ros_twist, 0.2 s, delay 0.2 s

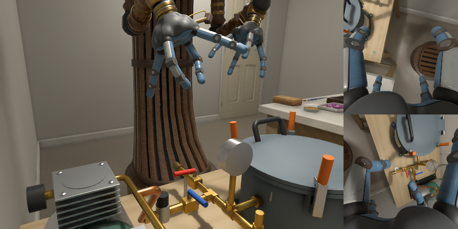R 695 -310 938, 37 24 -90, 55 -84 0, 80, tips 0 -50 179, 146 0 158, 0 50 179, -146 0 158. L 484 39 963, 11 -48 -87, -55 -76 34, 195, tips 0 110 179, 110 0 179, 0 -110 179, -110 0 179. Camera 1227 -660 1011, -85 46 -26, 47 88 1

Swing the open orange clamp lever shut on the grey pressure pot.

finished: true
